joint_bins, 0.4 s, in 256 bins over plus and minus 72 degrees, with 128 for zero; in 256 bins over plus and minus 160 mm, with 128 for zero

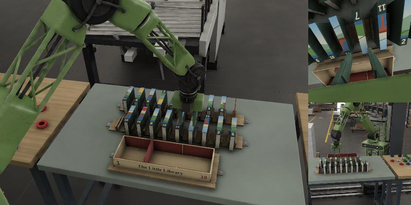R joints 7 41 102 0 37 -43, 854 -91 107, -1 1 -100, 59 -81 -1, 42. Torso joints 640. Base. Camera 199 -758 933, 48 64 -61, 77 -63 -6

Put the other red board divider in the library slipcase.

128 138 103 128 143 128 103 128 128 128 128
